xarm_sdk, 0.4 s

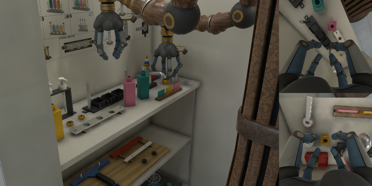R 562 -336 905, 0 -1 -100, 66 75 0, 62, tips 0 -41 178, 41 0 179, 0 41 179, -42 0 179. L 590 46 1085, 0 0 -100, -98 -21 0, 46, tips 0 32 179, 33 0 179, 0 -33 179, -33 -1 179. Base. Camera -252 820 1354, 61 -70 -37, -75 -66 -1
right.set_servo_cartesian([562.3, -335.9, 904.9, -179.9, 0.4, 138.4])
right.set_gripper_position(269)
right.move_thumb(0.0, -40.7, 178.5)
right.move_index(41.0, 0.0, 179.2)
right.move_middle(0.2, 40.8, 178.6)
right.move_ring(-41.6, 0.3, 178.9)
left.set_servo_cartesian([589.9, 46.4, 1084.6, 179.8, -0.1, -77.7])
left.set_gripper_position(199)
left.move_thumb(0.0, 32.4, 179.0)
left.move_index(32.7, 0.3, 179.0)
left.move_middle(0.1, -32.9, 178.5)
left.move_ring(-33.0, -0.5, 178.7)
base.move(0.0, 0.0, 0.0)

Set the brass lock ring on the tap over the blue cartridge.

right.set_servo_cartesian([561.6, -336.5, 889.2, -179.9, 0.4, 138.4])
right.set_gripper_position(235)
right.move_thumb(0.0, -36.5, 178.5)
right.move_index(36.0, 0.0, 178.2)
right.move_middle(0.2, 36.6, 178.6)
right.move_ring(-36.3, 0.3, 178.9)
left.set_servo_cartesian([590.1, 46.1, 1084.6, 179.8, -0.1, -77.7])
left.move_index(32.6, 0.4, 179.0)
left.move_middle(0.1, -32.8, 178.6)
left.move_ring(-33.4, -0.5, 178.7)
